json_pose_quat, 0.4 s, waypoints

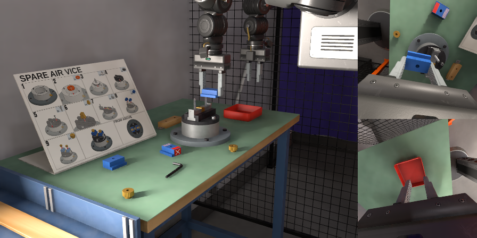R 438 -342 161, 0 0 -100, -99 12 0, 32. L 439 30 176, 0 1 -100, 100 -6 0, 55. Base. Camera -113 1111 427, 51 -81 -27, -85 -53 -2
{"right": {"position": [0.438, -0.342, 0.161], "rotation": [0.001, 0.664, -0.748, 0.001], "gripper": 0.032}, "left": {"position": [0.439, 0.030, 0.176], "rotation": [0.002, -0.727, -0.686, -0.002], "gripper": 0.055}, "base": [0.000, 0.000, 0.000]}

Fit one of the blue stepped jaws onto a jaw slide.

{"right": {"position": [0.437, -0.342, 0.161], "rotation": [0.002, 0.664, -0.748, 0.000]}, "left": {"position": [0.493, -0.023, 0.181], "rotation": [0.000, -0.723, -0.691, -0.002], "gripper": 0.041}}
